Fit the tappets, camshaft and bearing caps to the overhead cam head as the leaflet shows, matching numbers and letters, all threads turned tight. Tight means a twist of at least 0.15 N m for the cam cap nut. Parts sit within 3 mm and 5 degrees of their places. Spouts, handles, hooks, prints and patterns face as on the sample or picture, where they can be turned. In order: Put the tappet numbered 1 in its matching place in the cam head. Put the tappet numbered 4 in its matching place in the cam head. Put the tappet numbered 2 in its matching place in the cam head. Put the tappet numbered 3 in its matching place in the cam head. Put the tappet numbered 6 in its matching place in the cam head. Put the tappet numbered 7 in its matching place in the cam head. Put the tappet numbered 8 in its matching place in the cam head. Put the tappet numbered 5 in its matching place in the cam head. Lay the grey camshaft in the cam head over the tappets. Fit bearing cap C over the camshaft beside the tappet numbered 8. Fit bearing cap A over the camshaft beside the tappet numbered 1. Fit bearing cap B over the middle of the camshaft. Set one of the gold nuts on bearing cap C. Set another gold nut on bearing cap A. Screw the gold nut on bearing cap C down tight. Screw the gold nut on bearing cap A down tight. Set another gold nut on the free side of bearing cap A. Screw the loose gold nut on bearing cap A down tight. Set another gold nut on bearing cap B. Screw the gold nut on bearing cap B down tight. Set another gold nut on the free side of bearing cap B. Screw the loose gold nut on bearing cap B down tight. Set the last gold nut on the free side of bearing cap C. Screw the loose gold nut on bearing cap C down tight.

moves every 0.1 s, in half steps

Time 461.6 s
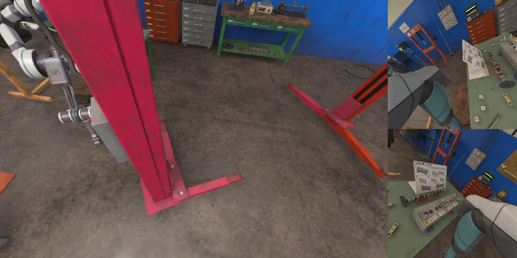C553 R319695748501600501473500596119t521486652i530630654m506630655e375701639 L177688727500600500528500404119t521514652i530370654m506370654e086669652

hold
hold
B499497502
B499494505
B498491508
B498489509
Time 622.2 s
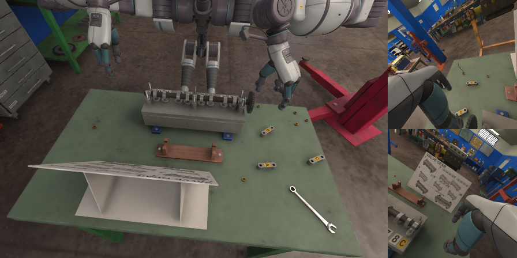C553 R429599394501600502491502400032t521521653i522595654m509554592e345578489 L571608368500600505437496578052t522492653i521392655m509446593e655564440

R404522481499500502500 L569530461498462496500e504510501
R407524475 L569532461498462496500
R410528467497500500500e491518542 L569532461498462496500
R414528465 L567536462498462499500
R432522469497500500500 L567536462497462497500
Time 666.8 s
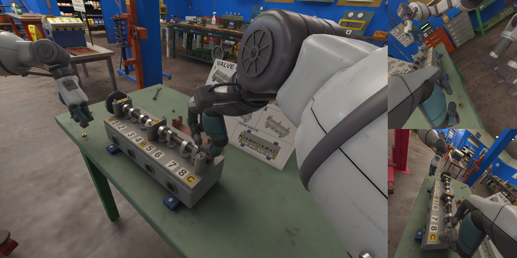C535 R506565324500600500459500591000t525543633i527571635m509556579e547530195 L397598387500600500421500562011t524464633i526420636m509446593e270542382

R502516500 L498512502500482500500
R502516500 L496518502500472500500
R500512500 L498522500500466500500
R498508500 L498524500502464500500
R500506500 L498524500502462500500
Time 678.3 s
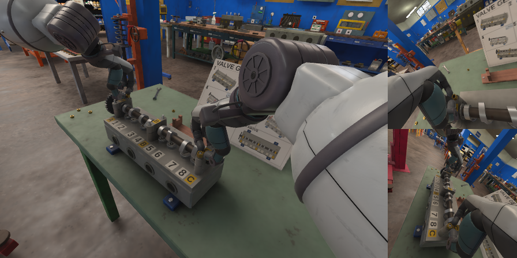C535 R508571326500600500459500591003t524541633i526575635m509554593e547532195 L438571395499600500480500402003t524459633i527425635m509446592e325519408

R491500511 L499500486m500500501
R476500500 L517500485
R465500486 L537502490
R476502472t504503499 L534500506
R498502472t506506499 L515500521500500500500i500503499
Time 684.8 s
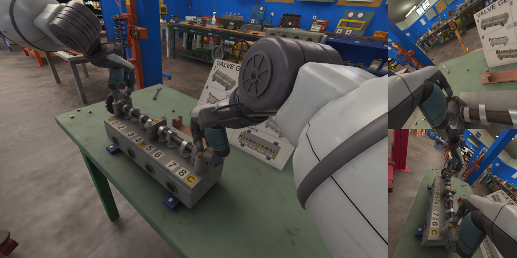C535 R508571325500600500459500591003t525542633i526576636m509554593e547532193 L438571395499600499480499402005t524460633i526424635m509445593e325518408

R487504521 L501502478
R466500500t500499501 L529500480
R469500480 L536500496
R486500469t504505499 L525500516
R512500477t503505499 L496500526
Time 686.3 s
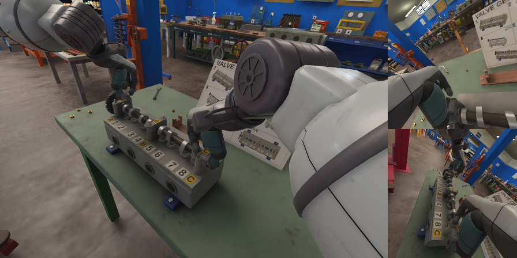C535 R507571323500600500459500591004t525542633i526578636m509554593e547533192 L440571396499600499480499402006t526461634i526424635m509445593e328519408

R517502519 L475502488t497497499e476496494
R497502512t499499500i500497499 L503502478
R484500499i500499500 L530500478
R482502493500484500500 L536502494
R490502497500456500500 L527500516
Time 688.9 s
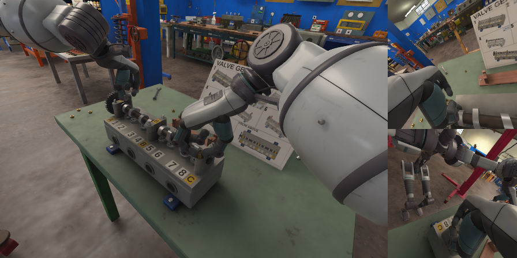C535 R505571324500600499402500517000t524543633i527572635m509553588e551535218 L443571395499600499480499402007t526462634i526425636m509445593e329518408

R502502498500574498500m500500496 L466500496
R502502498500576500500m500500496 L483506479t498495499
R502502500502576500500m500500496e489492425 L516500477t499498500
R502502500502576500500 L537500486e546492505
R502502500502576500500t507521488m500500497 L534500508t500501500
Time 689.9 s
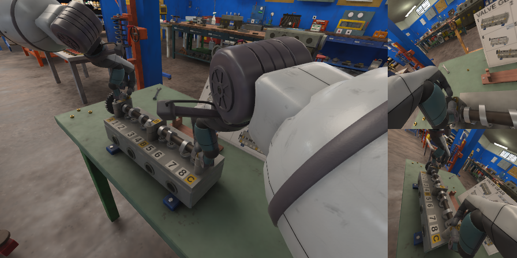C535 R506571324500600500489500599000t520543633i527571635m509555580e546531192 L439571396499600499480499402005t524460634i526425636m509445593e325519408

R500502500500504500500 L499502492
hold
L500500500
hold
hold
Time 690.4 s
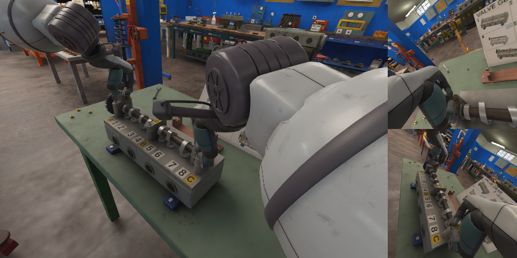C535 R506571324500600500491500600000t520543633i527571635m509556579e546531191 L438571395499600499480499402003t524459634i526425636m509445593e325519408

Rt509522488m500500499 L500500500
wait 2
Rt505511495i502490495 L501500492
Rt499500500i500499500m500500501 L503502484
R502502500t500499500i500501500 L521502483e528488504
R502504500498496500500 L537500490
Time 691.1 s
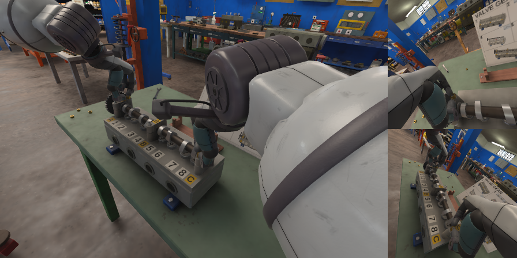C535 R505571324500600500490500600001t519542633i527571635m509556579e546531191 L440571393500600500480500402005t524459634i526422637m509445593e327518408

R504504500500468500500t501499500i500502500 L534500506
R502502502500438500500t501499500i500502500e505504514 L521504521e512502501
R500502504500422502500t500497500i499503500 L496502526e486502497
R498500504500416502500t500498500 L471500518
R498500504500414502500t500499500 L461498509
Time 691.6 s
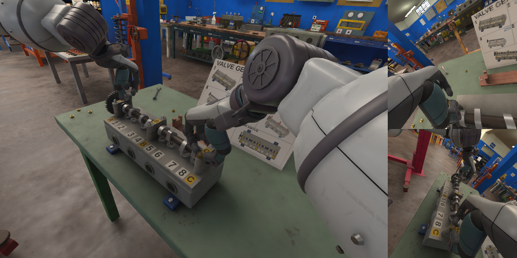C535 R506571324500600500435500576005t520540633i526575635m509556579e548532197 L442571396499600499480499402007t530462635i526425636m509445593e329518408

R494500502500410500500t500501500 L468502498t494497498
R494500504500420500500 L484502493t495496498
R498500504498454502500t501501500m500499502e507498551 Lt499498499
Rt502501500m500499505
Rm500499505 Lt501500500
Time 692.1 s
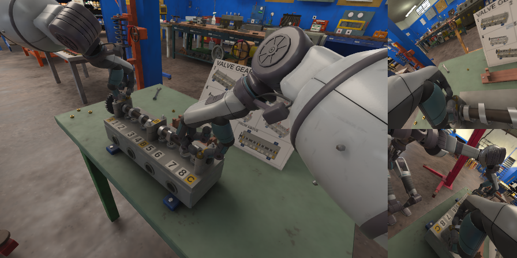C535 R505571325500600500408500540003t521541633i527575635m509555583e550533211 L439572395499600499480499402003t523458633i526425636m509445593e325518408

Rt502500500m500499507
Rt502500500m500500507
hold
L498500494
Rm500500501 L499500486
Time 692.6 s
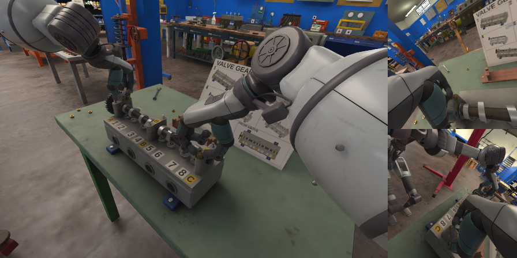C535 R505571325500600499409500540003t523541633i527575635m509554590e550533211 L438572394499600499480499402003t524458633i526425636m509445593e325518408

L515500483
L535500488
L536500504
L523502522i501503498
L492500526i500501499
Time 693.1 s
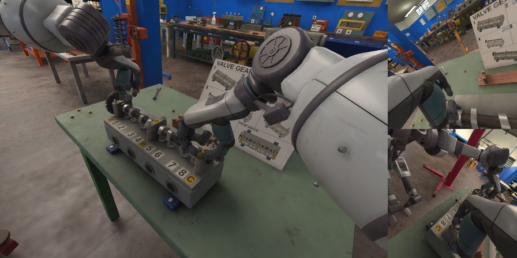C535 R506571325500600499409500541003t523541633i527575635m509554591e550533211 L444572395499600499480499402003t525459633i527425635m509445593e331518409

Rm500500501 L463500516e456506493
L460500497e462498492
Rm500500501 L471502480
L503502478t495498499
Rm500500501 L535500484t499500500
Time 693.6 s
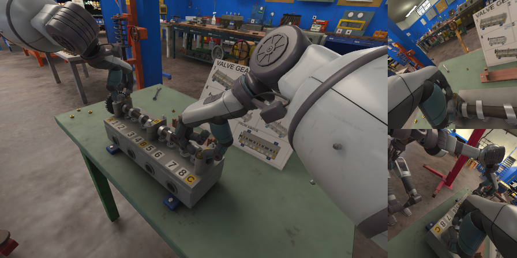C535 R505571325500600499409500540004t524540634i527575635m509554592e550533211 L440571393500600500481500402004t524459633i526422636m509445593e326518408

L540502503
L525502522
L490500527i500501500
L463498518
L460500497e464500492
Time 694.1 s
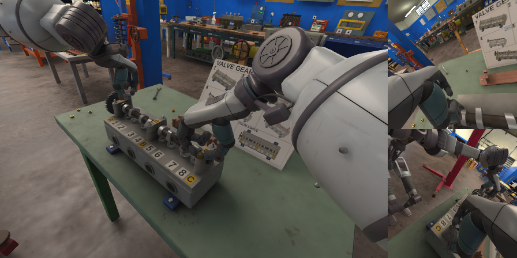C535 R505571324500600500409500541003t524541633i527575635m509554592e550533210 L441571396499600499480499402007t529462635i526425635m509445593e328519408

L473502478t494496498
Rm500500501 L506502474t496497499
L535502482t499499500
Rt501501500 L538502502
L523502522
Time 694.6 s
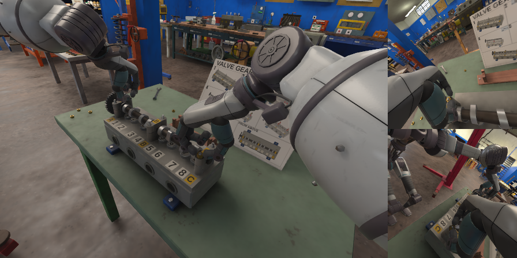C535 R505571325500600499409500541003t524541633i527575635m509554593e550533211 L444572393499600499480499402003t524459633i526424636m509445593e331518409

L492500528
L465500520e456506493
L464500504e460502493
L478502493e482498497
L501502492t495496498
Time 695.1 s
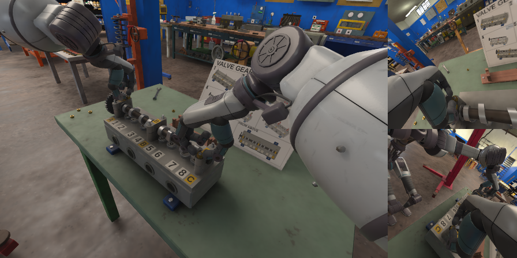C535 R505571325500600499409500540003t525541634i527575635m509554593e550533211 L439571395500600499480499402004t524459634i526425635m509445593e325518408

L519502491500498500500t499499499
L518502493500478500500
Rt499501499 L508502497500450500500t501501500e564480506
L500502498500436500500e572458499
L500500498502434502500e573442493
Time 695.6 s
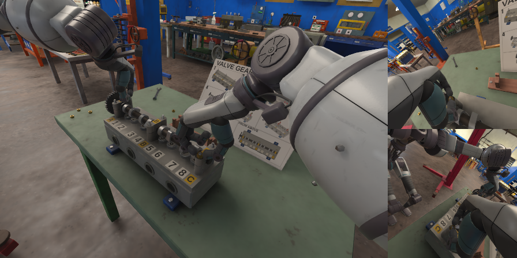C535 R505571325500600499409500540003t524541633i527575635m509554593e550533211 L442572394501600499516499401004t524459633i526425635m509445593e337514409

L500498500502454502500e551454491
L500498500502480502500
hold
hold
hold
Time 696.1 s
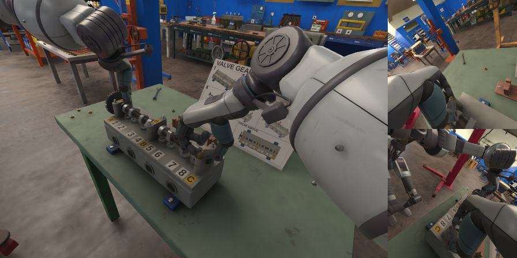C535 R505571325500600499409500540003t524541633i527575635m509554593e550533211 L441572394500600500530500405004t524459633i526425635m509445593e344508408

Rt500500501
Ri500497500 Lt500497500i500503500
Ri500495500 Lt501495500i501505500
Li501505500
Ri501495500 Lt500499499i500502499
Rt501507497i501495497m500500499 Lt501491495i501509494m500500497
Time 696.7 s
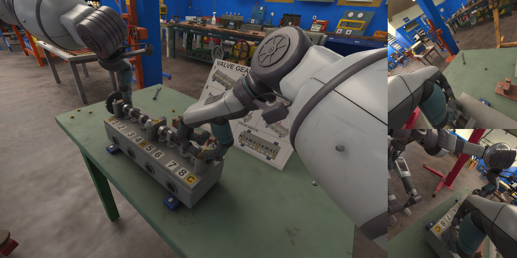C535 R505571325500600499409500541001t524541634i527571636m509554593e550533211 L442572394500600500530500405000t524457634i527428636m509445593e344508408

Rt502515492i503488492m500500496 Lt502483491i503516490m500501496
Rt503522488i504482487 L500502500t503479488i504519488
Rm500500496 Lt503481490i504517490m500500496
Rt503521489i504480487m500500496 Lt503478488i504520488m500500496
Rm500500496 Lm500500496
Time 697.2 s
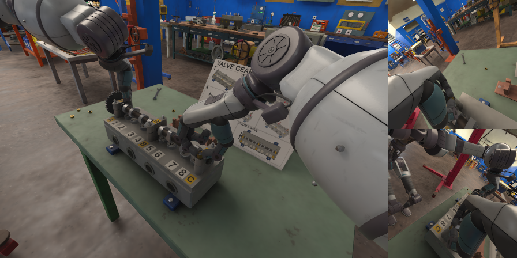C535 R505571325500600499409500541000t524543633i527571635m509554588e550534211 L442572394500600500530500405000t524457633i527428635m509446587e344508408

Rm500500496 Lm500500496
Rm500500496 Lm500500496
R502500500500510500500 L500502502498510500500
R502500500500538500500m500500496 L502502502498538500500m500500497
R504500500500562498500 L502502502500560500500e438512498
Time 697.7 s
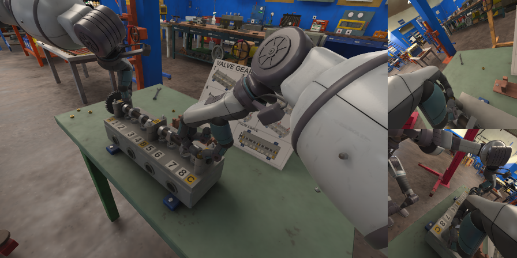C535 R505571325500600499414500551000t523543633i527571636m509554582e550533208 L441572394499600499519499402000t524456633i528428635m509446581e341509408

R504502500500572498500 L500502502500570498500m500499498
R506502500500572500500m500501498 L502502502500572498500
R506502500502572500500e485488447 L502504502500572500500e418528491
R506502498502572500500 L504504502498572500500
R504502496502572498500 L504504502498570498500
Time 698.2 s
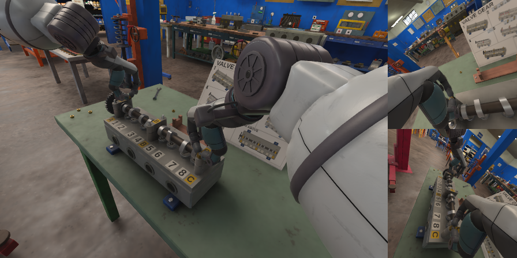C535 R506571324499600499463500593000t520543633i527570635m509555579e547531194 L442572394498600500457499410000t527456633i528428636m509445579e321515406

R502502498500562498500 L502504502498570496500e425534483
R500502498500534500500 L500502504498570498500
L502502504498560498500
Rt509521488i504481488m500501500 L502502504498534498500
hold
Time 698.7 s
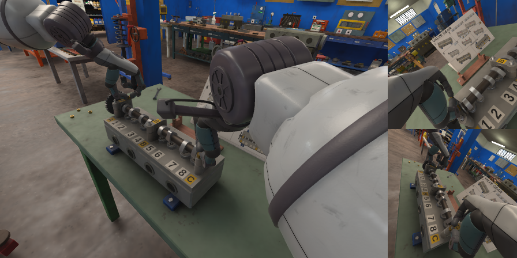C535 R507571324499600500491500600000t519544633i527570635m509555578e546530191 L442572394499600500417499444000t529456633i528428636m509445579e307522403

L500502502500502498500
hold
hold
Rt506513493i502488493 Lt498487494i502513493
Rt501502499i500498499 Lt499498499i500502499
Rt500499500i500501500 Lt500501500i500499500
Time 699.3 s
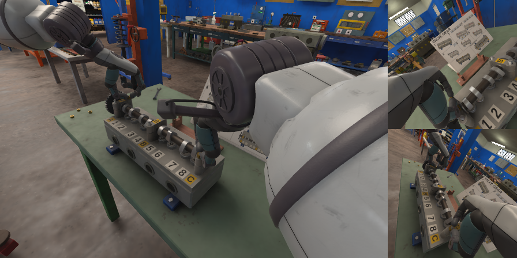C535 R507571324499600500491500600000t520543633i528570635m509556578e546530191 L442572394500600500417500444000t529456633i528428636m509445579e307522403

hold
Rt500498500i500501500 Lt500501500i500498500
Ri500501500 Lt500502500
Rt501495500i500505500 Lt500503500i500497500
Rt503491500i499510500m500499506
Rt503494500i498509500m500500507 Lt499501500m500500502
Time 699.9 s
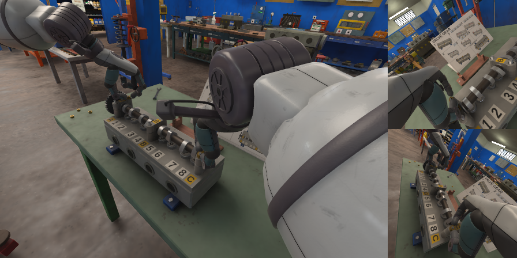C535 R506571324499600500491500600007t520538633i527576635m509556580e546530191 L442572394500600500417500445004t530459633i528425636m509445579e307522403

Rt503498500i498504500m500500507 Lt497500500i499499500m500501507
Ri499500500m500500507 L500500500t496499500i499500500m500500507
Rt502501500m500499506 L500500502t496499500m500500508
R502494500t501501500m500499505 L498500502500486500500m500500507
R502482500m500499503e498488500 L498500502500452502500e537500514
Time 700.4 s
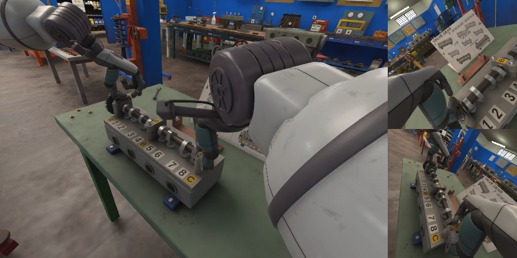C535 R507571324499600500491500600011t524536633i526580635m509555591e546530191 L442572395500600500419500441004t525459633i527424636m509446589e307522403

R510468497e496482494 L498500498500422502500t499500500
R539454485 L500502498500408502500
R566452470 L500502496502404502500
R585464461 L500502494504406502500e611456515
R593480460 L500500496504416504500t501500500e602446507
